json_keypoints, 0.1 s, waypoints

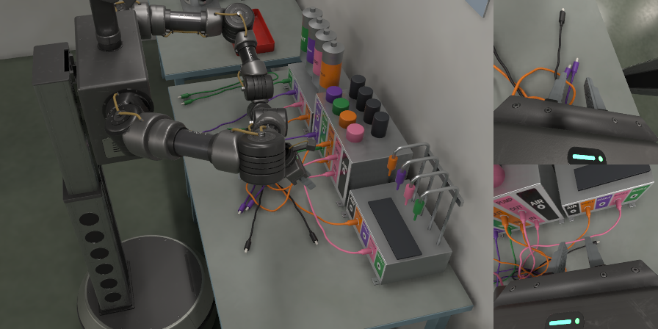R 536 -300 218, 57 0 -82, 0 -100 0, 34. L 393 -140 102, -30 -48 -82, -85 53 0, 34. Base. Camera 108 -1380 1420, 16 69 -70, 97 -23 -1
{"right": {"points": [467.1, -300.4, 316.9, 535.5, -273.2, 218.4, 535.7, -327.5, 218.4]}, "left": {"points": [429.4, -82.5, 200.5, 369.8, -126.1, 102.0, 415.9, -154.8, 101.9]}, "base": [0.0, 0.0, 0.000]}

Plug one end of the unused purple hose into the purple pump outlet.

{"right": {"points": [465.8, -300.6, 315.3, 535.4, -273.6, 217.6, 535.5, -327.9, 217.7]}, "left": {"points": [428.4, -97.7, 162.0, 365.8, -137.7, 64.0, 409.7, -169.6, 64.0]}, "base": [-0.2, 0.0, 0.000]}
